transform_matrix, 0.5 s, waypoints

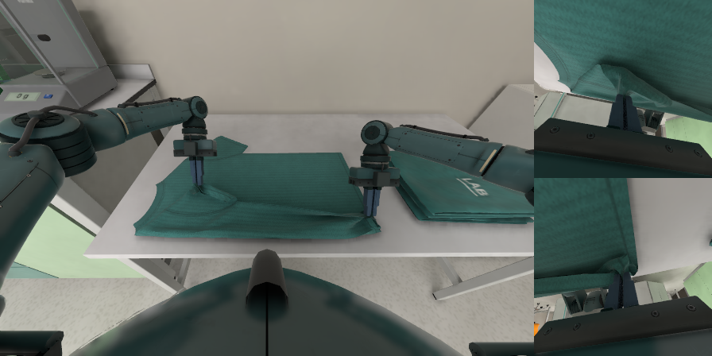R 390 -284 46, -60 0 -80, 0 -100 0, 4. L 479 207 72, -62 -1 -78, 1 -100 1, 3. Base. Head 0 46. Camera 110 0 464, 70 0 -72, 0 -100 0
right matrix: 0.798 -0.001 -0.603 0.390 0.001 -1.000 0.003 -0.284 -0.603 -0.003 -0.798 0.046; gripper: 0.004
left matrix: 0.783 0.006 -0.622 0.479 -0.001 -1.000 -0.011 0.207 -0.622 0.009 -0.783 0.072; gripper: 0.003
base: 0.000 0.000 0.000
head: 0.000 0.799

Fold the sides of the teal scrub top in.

right matrix: 0.776 -0.001 -0.631 0.397 0.002 -1.000 0.004 -0.285 -0.631 -0.004 -0.776 0.036; gripper: 0.002
left matrix: 0.758 0.007 -0.652 0.496 -0.001 -1.000 -0.012 0.207 -0.652 0.010 -0.758 0.041; gripper: 0.002
